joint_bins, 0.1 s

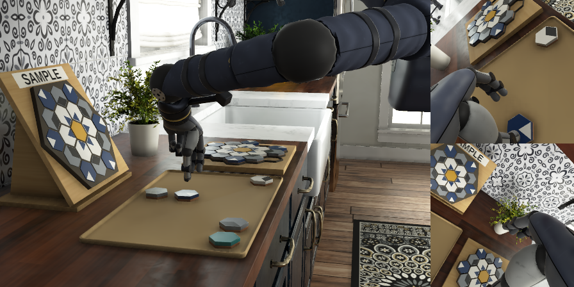R joints 127 14 -84 101 91 -96 87, 439 35 1329, 0 0 -100, 100 0 0, 96, tips 15 -12 123, 21 106 124, 4 106 125, -13 107 122, -28 104 102. L joints 79 57 -93 87 119 -59 -67, 526 246 976, 0 0 -100, -9 100 0, 55, tips 15 -12 124, 24 -82 125, 6 -82 126, -10 -40 66, -22 -39 60. Torso joints 777. Camera 148 1341 1283, 28 -94 -21, -96 -28 0

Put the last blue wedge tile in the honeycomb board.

128 128 128 128 128 128 128 255 128 128 128 128 128 128 128 128 128 128 128 128 128 128 128 127 129 129 126 128 127 126 146 128 128 128 128 128 128 128 128 128 128 128 128 128 128 128 128
